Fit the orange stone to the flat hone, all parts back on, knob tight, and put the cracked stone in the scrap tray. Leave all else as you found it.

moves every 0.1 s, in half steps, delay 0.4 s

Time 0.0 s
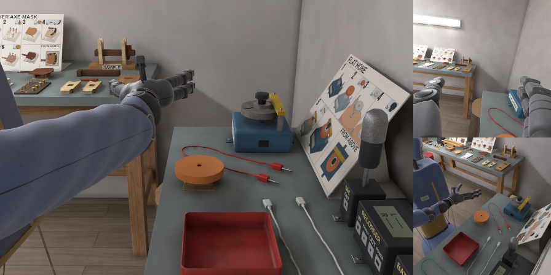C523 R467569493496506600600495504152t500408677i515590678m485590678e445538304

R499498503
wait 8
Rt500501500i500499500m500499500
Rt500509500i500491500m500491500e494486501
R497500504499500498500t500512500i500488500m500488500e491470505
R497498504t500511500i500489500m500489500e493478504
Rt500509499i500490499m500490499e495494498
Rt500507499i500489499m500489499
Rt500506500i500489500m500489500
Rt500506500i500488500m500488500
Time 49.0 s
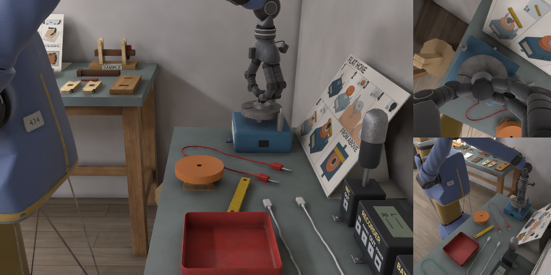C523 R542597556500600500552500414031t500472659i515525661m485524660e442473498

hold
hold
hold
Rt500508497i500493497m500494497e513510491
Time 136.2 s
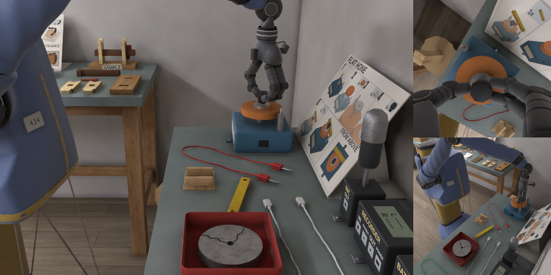C523 R543598556500600501541501409034t500468659i515522660m485526660e449478490

R497496504500610500500
R498496505500608500500
R498496505498596501500
R499496507498586501500e521524498
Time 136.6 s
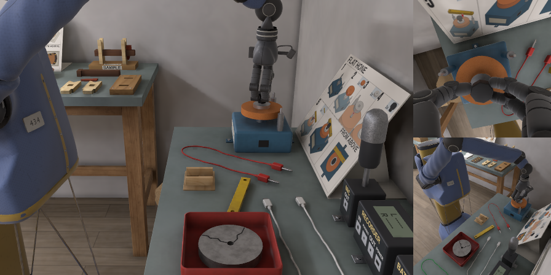C523 R543598556500600501458501409031t500470658i515522660m485525660e457484483

R499496507500588500500
R499496507500596500500e523530493
R501496506500600500500
R501496506498604501500
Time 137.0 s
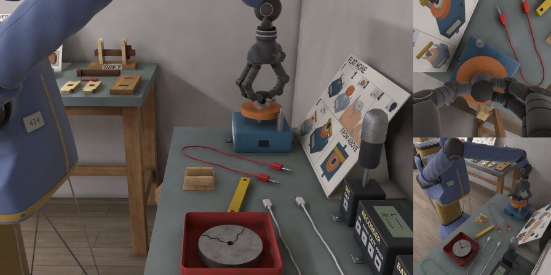C523 R542598556500600500406500465030t500471659i515522660m485525661e464492477

R501496506498602501500
R503496505498604501500e522532500
R503496505500602500500
R505496504500600500500
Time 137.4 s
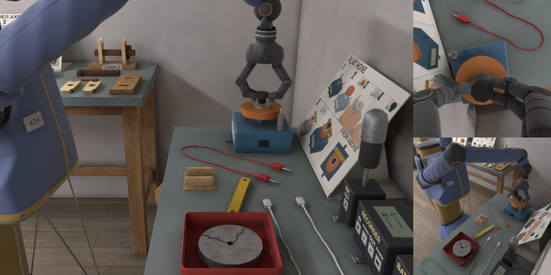C523 R542598556500600501403500526030t500471659i515522660m485525661e469497473

R505496504498600501500
R505496504498598501500e513520509
R505496502500596500500e506508508
R505496502500594500500e502504508
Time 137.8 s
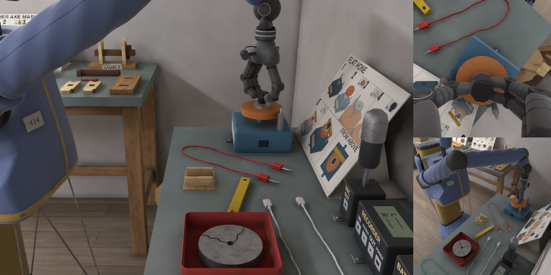C523 R542598556500600501457499590030t500471659i515522660m485525661e473504471

R504496500498594501500e503504510
R504496500498594501500e502502508
R504496498500594500500e502502504
R504496498500594500500e501504502
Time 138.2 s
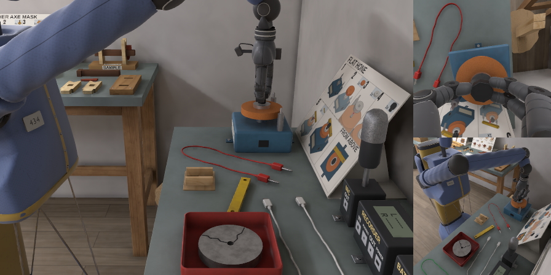C523 R542598557500600501529499596030t500471659i515522660m485525661e476509470

R503496496500582500500e502504504
R501496497500548500500
R501496497
hold
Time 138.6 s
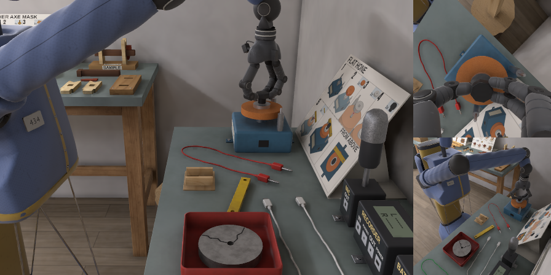C523 R542598557500600500584500554030t500470659i515522660m485525661e476509470

hold
hold
Rt500511496i500492496m500489496e497494504
Rt500503499i500498499m500497499
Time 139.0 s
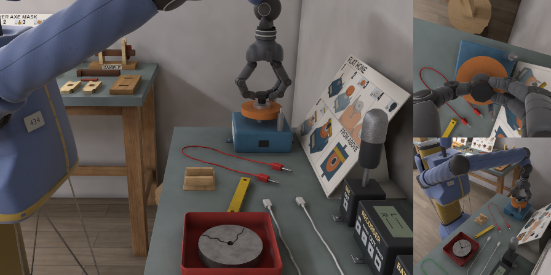C523 R542598557500600500598500518030t500470659i515521660m485525661e476509471

Rt500499500i500501500m500501500e496492505
R501498497500492500500t500498500i500502500m500502500
R501498497500456500500t500497500i500503500m500503500
R501498497502418499500t500495500i500507500m500506500
R500496500502400499500t500492502i500513500m500509500e482474509
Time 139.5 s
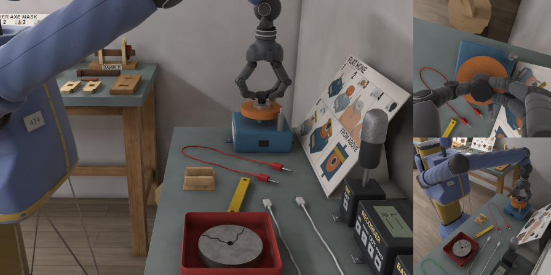C523 R542598557500600500598500518031t500470659i515522660m485525661e476508471

R498498501500398500500t500494502i500513499m500507499
R497496504500396500500t500499499i500507499m500504499
R497498504500398500500t500502498i500501500m500501499e480472517
R499498503502396499500t500503498i500498500
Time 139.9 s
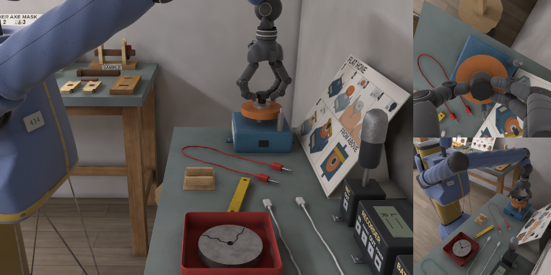C523 R543598556500600500588500548039t500466659i515526661m485528661e474505471

R499498503502394499500e476468519
R498498501500394500500
R496498502499394498500
R499498503500394500500e473472523
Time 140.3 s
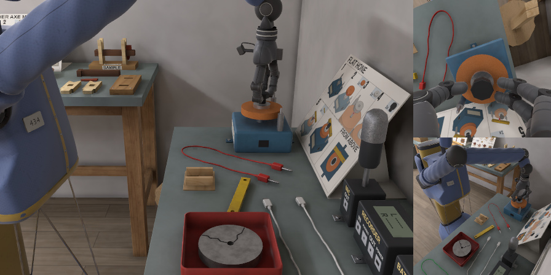C523 R542598556500600500530500595051t500462659i515537660m485535660e469498475

R499496503500392500500
R498498501500390500500
R498498501502388499500e469470527
R498498501502390499500
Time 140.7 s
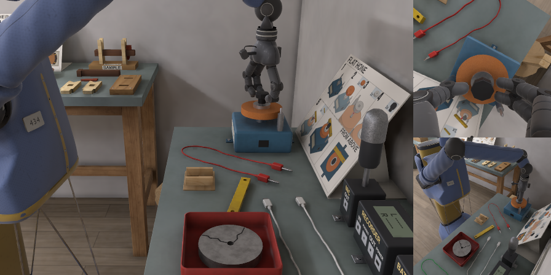C523 R542598556500600500452500588049t500464659i515535660m485535660e463490479

R498496501502388499500
R498498501500388500500
R499498503499390498500
R499498503502394499500e472482537
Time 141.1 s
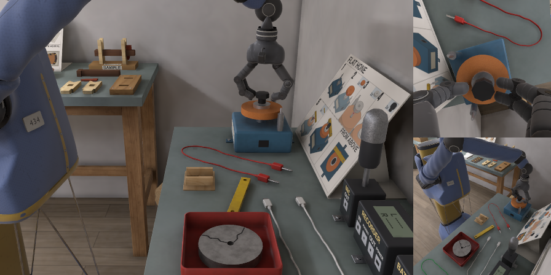C523 R543598556499600500403499524049t500464659i515535660m485535660e456483485

R498498501502404499500
R497498499502414499500
R498498501500420500500e494498514
R498496501500422500500e503504505
